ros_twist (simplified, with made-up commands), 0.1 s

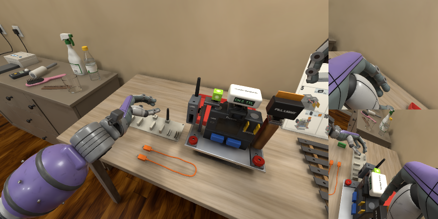R 389 -277 330, 1 1 -100, 77 64 1, 22, tips 15 21 124, 15 72 125, 6 43 74, -10 40 66. L 559 35 143, 44 -82 -36, -90 -42 -14, 24, tips 15 -28 125, 24 -67 125, 7 -66 126, -10 -40 66. Base. Head 0 40. Camera 189 0 438, 77 0 -64, 0 -100 0

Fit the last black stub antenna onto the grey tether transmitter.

right_twist: {linear: {x: 0.000, y: 0.000, z: 0.000}, angular: {x: 0.00, y: 0.00, z: 0.00}}
right_gripper: {position: 0.022}
right_thumb: {thumb_x: 0.000, thumb_y: 0.000, thumb_z: 0.000}
right_index: {index_x: 0.000, index_y: 0.000, index_z: 0.000}
right_middle: {middle_x: 0.000, middle_y: 0.000, middle_z: 0.000}
right_ring: {ring_x: 0.000, ring_y: 0.000, ring_z: 0.000}
left_twist: {linear: {x: 0.069, y: -0.062, z: -0.151}, angular: {x: -0.77, y: -0.06, z: 0.49}}
left_gripper: {position: 0.024}
left_thumb: {thumb_x: 0.000, thumb_y: 0.000, thumb_z: 0.000}
left_index: {index_x: 0.000, index_y: 0.000, index_z: 0.000}
left_middle: {middle_x: 0.000, middle_y: 0.000, middle_z: 0.000}
left_ring: {ring_x: 0.000, ring_y: 0.000, ring_z: 0.000}
cmd_vel: {linear: {x: 0.000, y: 0.000}, angular: {z: 0.00}}
head: {pan: 0.00, tilt: 0.00}
